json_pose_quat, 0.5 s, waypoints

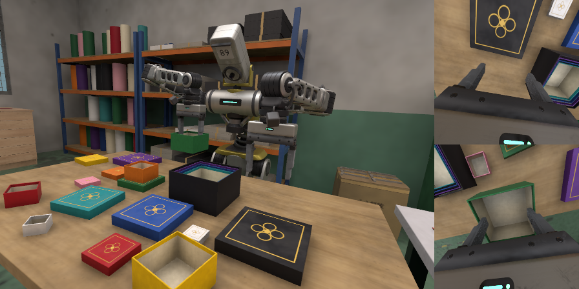R 386 -36 967, 0 0 -100, -2 -100 0, 84. L 560 331 938, 0 0 -100, 1 -100 0, 88. Base. Camera 1082 462 1097, -87 -46 -19, -48 87 5
{"right": {"position": [0.386, -0.036, 0.967], "rotation": [0.000, 1.000, -0.011, 0.000], "gripper": 0.084}, "left": {"position": [0.560, 0.331, 0.938], "rotation": [0.001, -1.000, -0.004, -0.002], "gripper": 0.088}, "base": [0.000, 0.000, 0.000]}

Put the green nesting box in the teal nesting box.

{"right": {"position": [0.399, 0.086, 0.987], "rotation": [0.000, 1.000, -0.029, -0.003], "gripper": 0.088}, "left": {"position": [0.561, 0.331, 0.939], "rotation": [-0.005, -1.000, -0.009, 0.000]}}
